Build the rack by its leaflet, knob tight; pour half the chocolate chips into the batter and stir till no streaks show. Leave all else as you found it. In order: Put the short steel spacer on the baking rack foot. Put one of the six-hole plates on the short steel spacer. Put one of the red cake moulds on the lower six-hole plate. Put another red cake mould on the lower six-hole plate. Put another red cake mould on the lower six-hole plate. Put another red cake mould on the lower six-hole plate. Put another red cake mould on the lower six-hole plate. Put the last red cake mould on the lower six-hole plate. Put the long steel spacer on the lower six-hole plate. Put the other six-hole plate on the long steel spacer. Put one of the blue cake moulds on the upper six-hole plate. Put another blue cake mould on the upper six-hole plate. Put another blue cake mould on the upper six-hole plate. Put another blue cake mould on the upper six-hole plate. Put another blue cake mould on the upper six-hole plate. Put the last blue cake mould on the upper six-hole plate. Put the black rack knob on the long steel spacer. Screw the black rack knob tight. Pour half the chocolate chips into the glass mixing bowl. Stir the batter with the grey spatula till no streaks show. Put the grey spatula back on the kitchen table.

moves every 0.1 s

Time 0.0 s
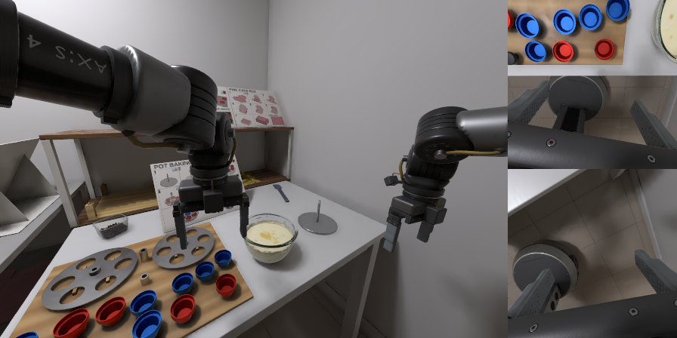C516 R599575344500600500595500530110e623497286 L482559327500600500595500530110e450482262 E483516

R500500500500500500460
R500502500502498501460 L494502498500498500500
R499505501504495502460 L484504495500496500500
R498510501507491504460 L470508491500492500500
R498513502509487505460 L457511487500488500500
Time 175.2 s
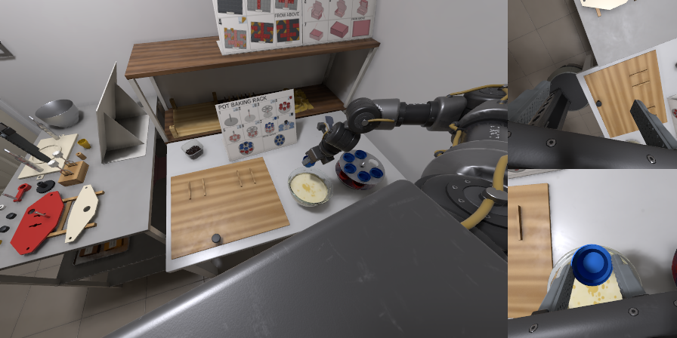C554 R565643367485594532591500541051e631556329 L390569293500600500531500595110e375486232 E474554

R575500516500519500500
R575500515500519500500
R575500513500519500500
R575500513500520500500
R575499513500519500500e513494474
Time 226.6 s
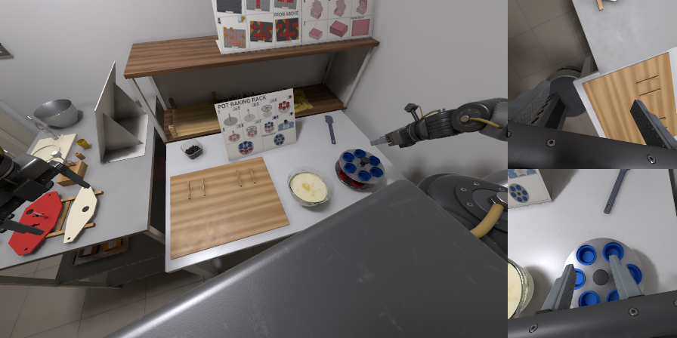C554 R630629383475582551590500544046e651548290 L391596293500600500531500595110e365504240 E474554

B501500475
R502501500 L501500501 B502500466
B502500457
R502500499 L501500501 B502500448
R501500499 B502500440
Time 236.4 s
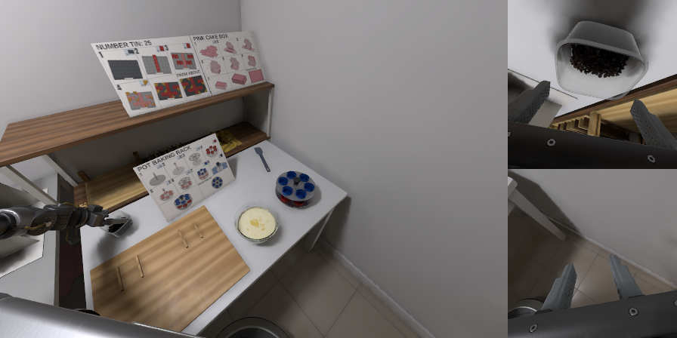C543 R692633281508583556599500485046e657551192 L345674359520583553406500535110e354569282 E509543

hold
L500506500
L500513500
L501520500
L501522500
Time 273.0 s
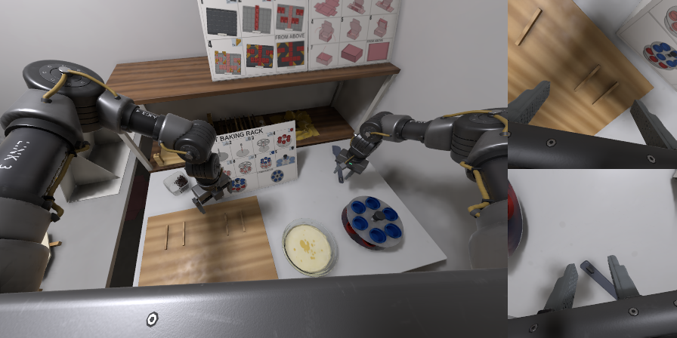C553 R605666371500600507419496559042e623560318 L468646324500600500573500568110e417544327 E497553

R528519542515471491500
R527518542514471491500
R524518539513473491500
R518518529510479494500
R511517518507487496500
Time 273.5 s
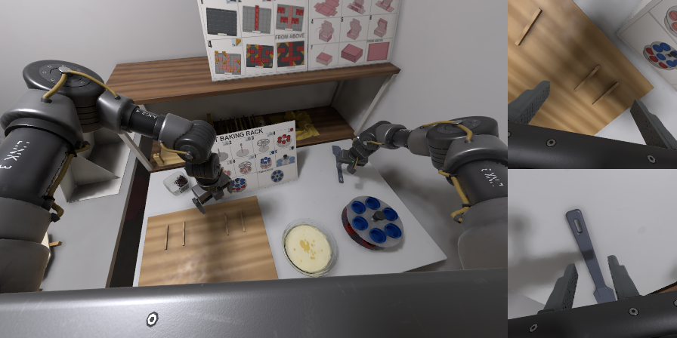C553 R616674388505596527402499520042e617567321 L468646324500600500573500568110e417544327 E497553

R506511508
hold
hold
R499500500501500500500
hold
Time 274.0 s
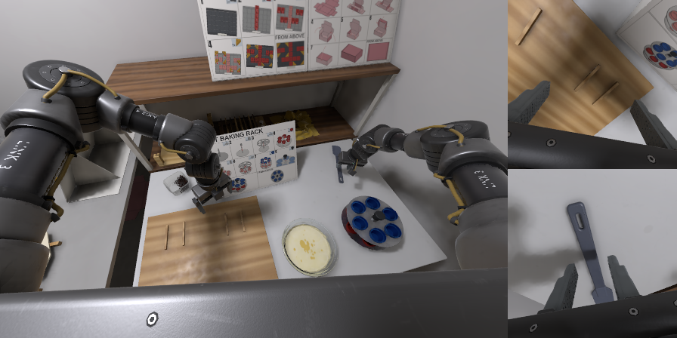C553 R616677389505595529401500517042e616570321 L468646324500600500573500568110e417544327 E497553

R500500500
R500503498
R500508496
R500515494
R501520495
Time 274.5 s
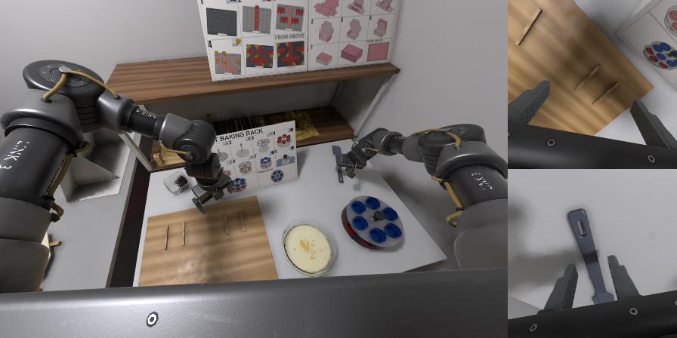C553 R616680388505595529401500517042e616572320 L468646324500600500573500568110e417544327 E497553

R500521498
R500519499
R499513500
hold
R500502500
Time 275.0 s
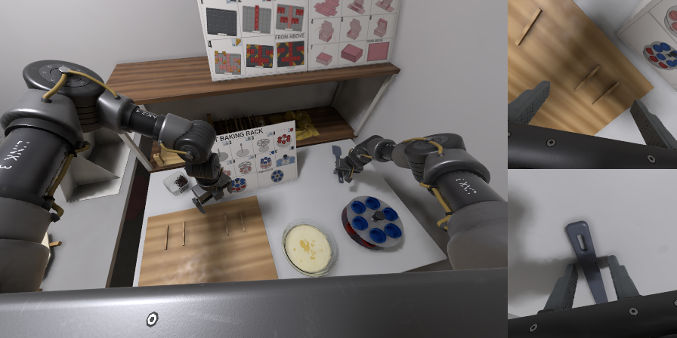C553 R616687388505595529401500517042e612579320 L468646324500600500573500568110e417544327 E497553

hold
hold
R500499500500501500460
R500499500500501500460
R500499500500500500462
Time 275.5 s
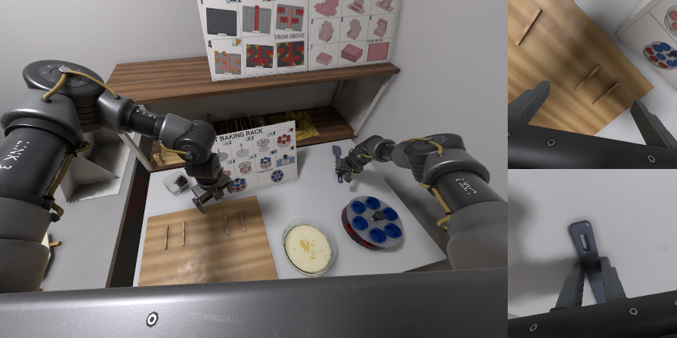C553 R617687388505595529402500518022e612579320 L468646324500600500573500568110e417544327 E497553

hold
R500498500
R500488500
R499475498
R494459491497501501500
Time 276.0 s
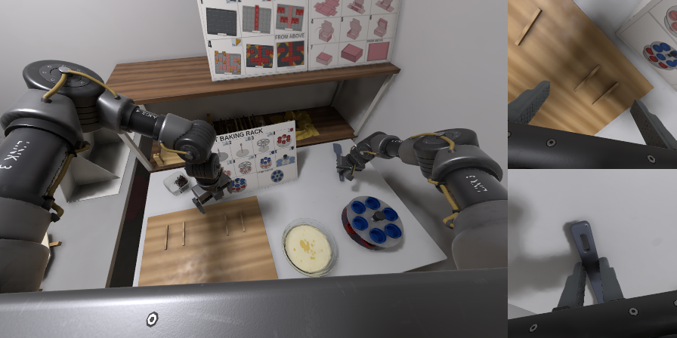C553 R616681387505595529402500517020e615575320 L468646324500600500573500568110e416544327 E497553

R487449480493501502500
R479445467488502503500
R473447457485502504500
R469449452483503504500
R469450451482503504500
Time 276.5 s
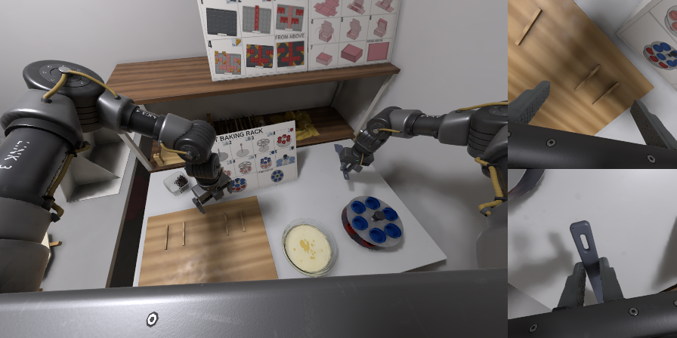C553 R605656369501600509402499521020e625554317 L468646324500600500573500568110e417544327 E497553

R468450450482503504500
R468451450482502504500
R467453449482502504500
R466454447481503505500
R464457445481503505500e499474498
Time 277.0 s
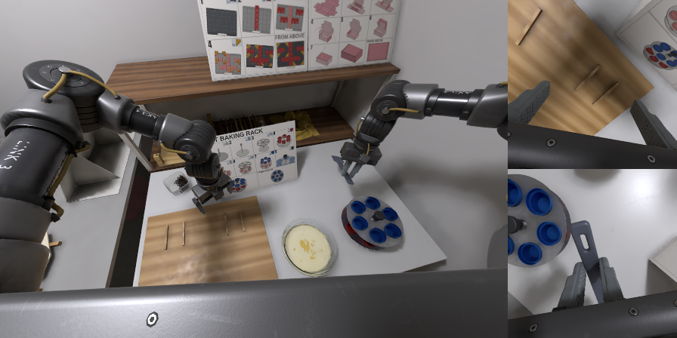C553 R590633345494598481403499526020e628541314 L468646324500600500573500568110e417544327 E497553

R463460443481503505500e496472499
R462463441480503505500e494473500
R460465439478504507500e496481499
R459468438477504508500e498492499
R459472438476504509500e502503499
